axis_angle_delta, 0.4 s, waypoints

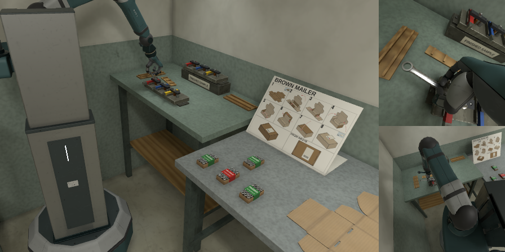R 300 -534 915, 17 33 -93, -3 -94 -34, 2, tips 18 33 108, 19 55 108, 7 45 62. Base. Camera -1326 -35 1536, 79 -37 -50, -40 -91 4

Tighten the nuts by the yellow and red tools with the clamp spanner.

position: 0.0 -0.4 0.1; rotation: 0.08 -0.27 -0.96 3.4; gripper: 0.0; thumb: 0.1 1.0 -0.6; index: 0.1 -0.5 -0.2; middle: 0.0 0.0 0.1
base: 0.0 0.0 0.0
